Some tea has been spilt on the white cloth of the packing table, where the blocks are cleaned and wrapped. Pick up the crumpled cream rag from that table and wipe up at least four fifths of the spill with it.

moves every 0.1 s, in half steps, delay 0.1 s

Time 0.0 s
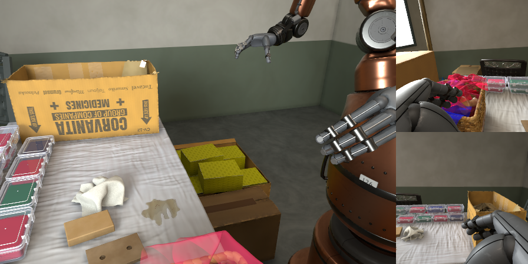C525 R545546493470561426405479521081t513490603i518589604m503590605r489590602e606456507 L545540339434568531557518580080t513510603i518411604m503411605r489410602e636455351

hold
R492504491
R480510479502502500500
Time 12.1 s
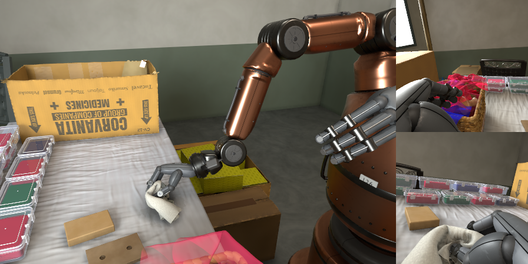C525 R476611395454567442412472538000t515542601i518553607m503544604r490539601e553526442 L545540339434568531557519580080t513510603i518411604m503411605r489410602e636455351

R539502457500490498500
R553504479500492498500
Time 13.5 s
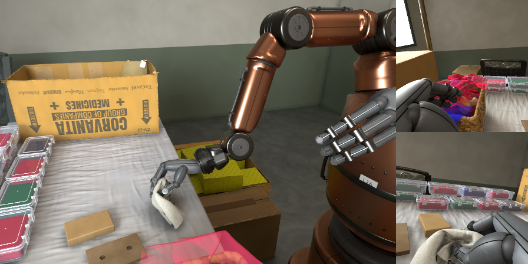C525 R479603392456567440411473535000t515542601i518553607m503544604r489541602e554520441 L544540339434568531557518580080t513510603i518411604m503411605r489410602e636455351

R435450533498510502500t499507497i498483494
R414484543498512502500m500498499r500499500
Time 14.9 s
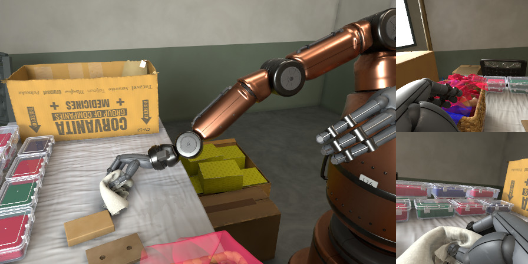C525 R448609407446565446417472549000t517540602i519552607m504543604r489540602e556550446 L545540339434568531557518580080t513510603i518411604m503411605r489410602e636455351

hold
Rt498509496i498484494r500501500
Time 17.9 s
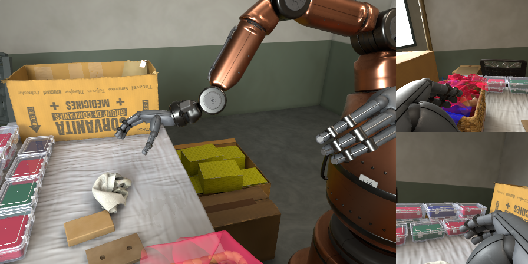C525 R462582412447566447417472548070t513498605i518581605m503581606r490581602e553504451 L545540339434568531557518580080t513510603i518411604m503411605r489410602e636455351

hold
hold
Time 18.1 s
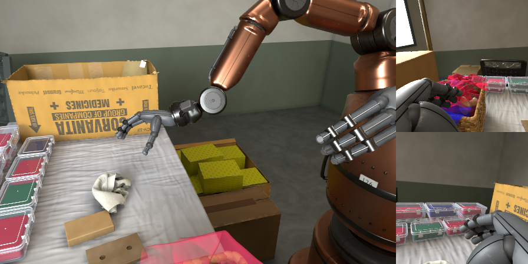C525 R463582412447566447417472548070t513498605i518581605m503581606r490581602e553504451 L545540339434568531557518580080t513510603i518411604m503411605r489410602e636455351

hold
hold
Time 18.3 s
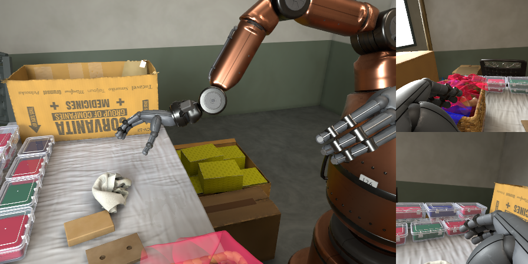C525 R463582412447566447417472548070t513498605i518581605m503581606r490581602e553504451 L545540339434568531557518580080t513510603i518411604m503411605r489410602e636455351

hold
hold
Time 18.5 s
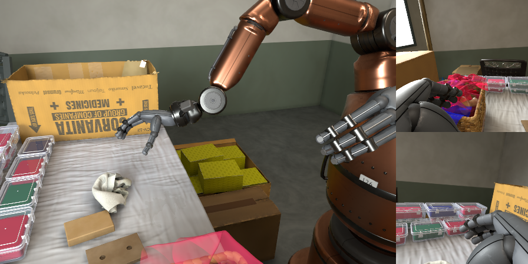C525 R463582412447566447417472548070t513498605i518581605m503581606r490581602e553504451 L545540339434568531557518580080t513510603i518411604m503411605r489410602e636455351

hold
hold
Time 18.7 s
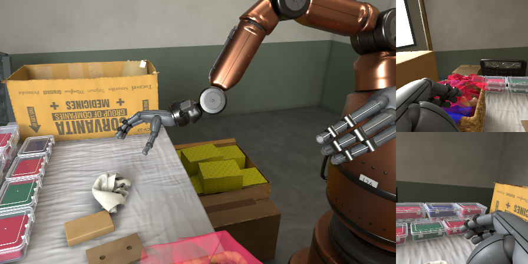C525 R463582412447566447417472548070t513498605i518581605m503581606r490581602e553504451 L545540339434568531557518580080t513510603i518411604m503411605r489410602e636455351

hold
hold
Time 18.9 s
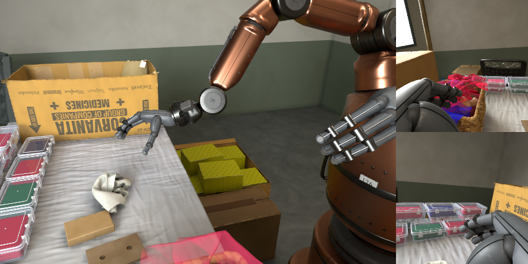C525 R462582412447566447417472548070t513498605i518581605m503581606r490581602e553504451 L545540339434568531557518580080t513510603i518411604m503411605r489410602e636455351

done
